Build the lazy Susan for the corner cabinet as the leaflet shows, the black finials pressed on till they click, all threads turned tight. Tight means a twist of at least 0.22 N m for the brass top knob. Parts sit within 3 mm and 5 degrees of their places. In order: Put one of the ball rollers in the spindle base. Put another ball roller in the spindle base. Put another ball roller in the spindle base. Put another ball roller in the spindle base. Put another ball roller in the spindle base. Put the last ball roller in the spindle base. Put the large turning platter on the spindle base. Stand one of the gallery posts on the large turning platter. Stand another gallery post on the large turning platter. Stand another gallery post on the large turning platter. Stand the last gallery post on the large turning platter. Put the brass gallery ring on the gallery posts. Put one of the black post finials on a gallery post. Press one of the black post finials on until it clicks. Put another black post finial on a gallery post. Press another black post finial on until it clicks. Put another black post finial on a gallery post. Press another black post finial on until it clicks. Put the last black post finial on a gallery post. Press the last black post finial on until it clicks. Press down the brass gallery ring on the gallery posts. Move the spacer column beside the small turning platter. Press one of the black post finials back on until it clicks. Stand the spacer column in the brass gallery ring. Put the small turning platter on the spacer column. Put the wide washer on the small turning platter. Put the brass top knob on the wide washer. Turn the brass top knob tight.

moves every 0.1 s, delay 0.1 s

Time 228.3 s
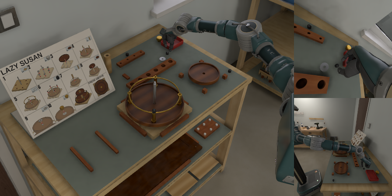C545 R522757597500600500453500588014t515526625i515567626m506544574r490540566l478539559e598690524

R499517496
R501514497
R502507498
hold
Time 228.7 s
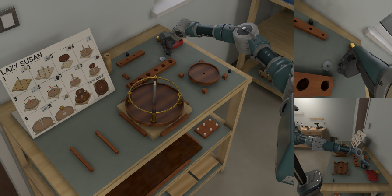C545 R522763596501600500453501588014t515526625i515567626m506544574r490540566l478539559e596693523

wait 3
Rt500506500i500495500
hold
Rt500506500i500494500
Rt500506500i500493500
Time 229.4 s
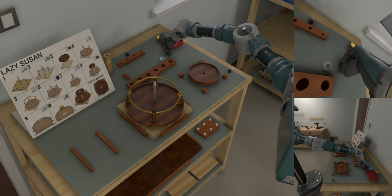C545 R522764596501600500453501588009t515530625i515564626m506544574r490540566l478539559e596693523

Rt500505500i500493500
Rt500505500i501492500
Rt500504499i501493498
Rt501509497i502489496m500500498r500500498l501500498
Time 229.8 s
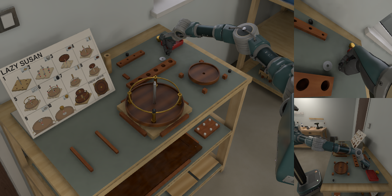C545 R522764596501600500453500588004t515533625i515561627m506544574r490540566l478539559e596693523

Rt502514495i503485494m500500497r500500497
Rt502515495l501501497
R501493497i502487495m500500497r500500497
R501482495t502513495m500500497r500500497l500500498
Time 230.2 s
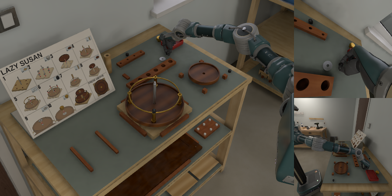C545 R522764596501600500453501588002t515534625i516559626m506544572r490540563l479539557e596693523

R498475484500499500500t501511496i501489496m500500497l500500498
R494475468500498500500t501507498i501493498m500500497r500500497l500500498
R491479456500498500500t502509498i501494498m500500497l500501498
R490482451500498500500t502510497i501493497m500500497r500501497l500501498
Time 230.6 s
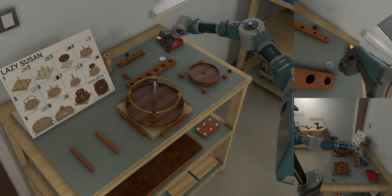C545 R521756590501600500452501587003t514533624i516558626m506544568r491540560l479540555e602687525

R489483450500497501500t502512497i501491497m500500497l500501498
R489484450t502513496i502489496m500500497l500501498e508491501
R490484450499498500500t502513496i502488496m500501498r499501499e503490500
R489484450499497499500t502514496i502487496m500501498r499501499
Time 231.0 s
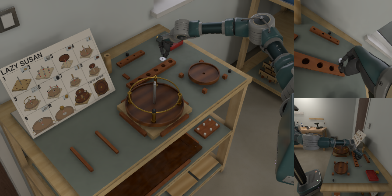C545 R517749570500600501449499586003t515534624i516559626m506544565r491541557l479541552e609683526

R489484450499497500500
R489483451500497500500r500501499
R489484451500497500500
R489483450
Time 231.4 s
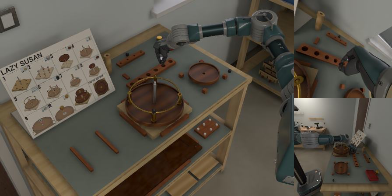C545 R513743551500600500446500584003t515534624i516559626m506545563r490542557l478541551e609680526

R490484451499498500500e489491497
R490484453499497500500e487489496
R491488461
R494496472
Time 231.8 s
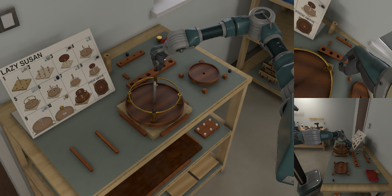C545 R508736529500600500443500582003t515534624i516559626m506545563r490542556l478541551e604676524

R497500484500499500500
hold
R501499497
hold
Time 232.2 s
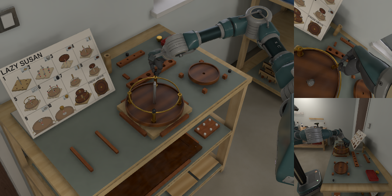C545 R506735521500600500441500581003t515534624i516559626m506545563r490542556l478541551e601675523

hold
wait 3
R501500500
hold
hold
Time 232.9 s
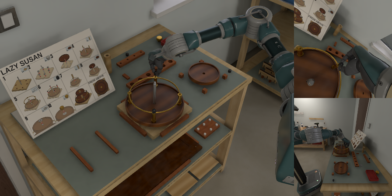C545 R506735521500600500442500581003t515534624i516559626m506545563r490542556l478541551e601675523

R500499499
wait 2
R500500499499500498500
R500501499498500496500
R500501498498500496500
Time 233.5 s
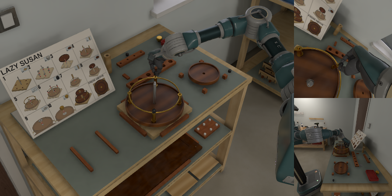C545 R506735522501600500442501581003t515534624i516559626m506545563r490542556l478541551e601675523

R500501498498500496500
R499501499498500496500
R499502499498500497500
R500505499498500498500
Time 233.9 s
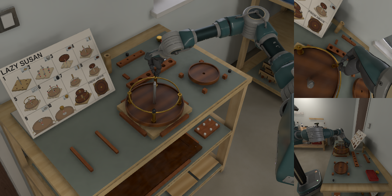C545 R506736522508600496442508581003t515534624i516559626m506545563r490542556l478541551e598674522

R501507499
R501505499
hold
hold
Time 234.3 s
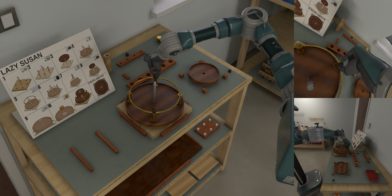C545 R506738521509599495442510581003t515534625i516559626m506545563r490542556l478541551e597675522

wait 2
Rt501507498i501493498
Rt500501500i500499500
Rt500499500i500501500
Rt500499500i500502500
Rt501498500i500502500
Rt500498500i499503500
Rt500495500i499505500m500499504r500500503l500499501
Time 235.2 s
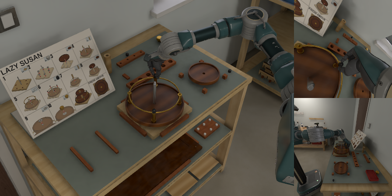C545 R506738522509599495442510581006t515532625i516561626m506545563r490542556l478541551e597675522

Rt500497499i500504499r500499504l500498505
Rm500499508r500497504
Rm500500505r500499505
R501496498501500501500m500501504
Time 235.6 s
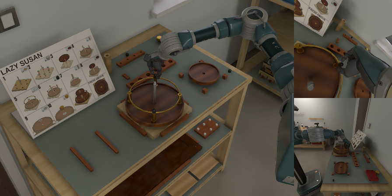C545 R506738522509599495442510581011t515528624i515566625m506544567r490541560l478540555e597675522

R502490498503500504500i499499500m500500502r500500504l501500502
R502486498504500505500m500500502r500500502
R502487498504500505500i500499500m500500502r500500502
R501491498503500504500m500500502r500500502l500500502
